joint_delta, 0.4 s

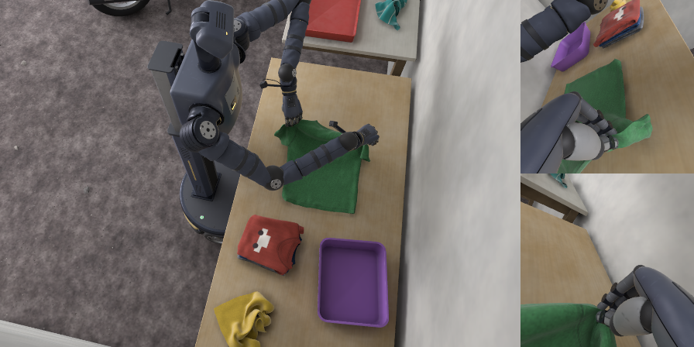R joints 47 3 -43 68 47 -52 -17, 647 89 897, 16 22 -96, 58 77 27, 0, tips 16 41 125, 20 55 126, 3 49 126, -13 47 122, -27 49 109. L joints 93 55 -127 141 34 -35 44, 316 96 898, 2 -3 -100, -41 91 -3, 0, tips 16 -42 125, 20 -55 127, 6 -50 127, -13 -47 122, -28 -49 109. Torso joints 716. Base. Camera 469 -887 2382, -13 43 -89, 97 24 -2

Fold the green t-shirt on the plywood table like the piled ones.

R521447434404476573544500t504537480i499478490m502489494r500500500l500500500 L421592514476493515416500t505462480i500523490m499513493r500500500l500499500 T502 B500500500
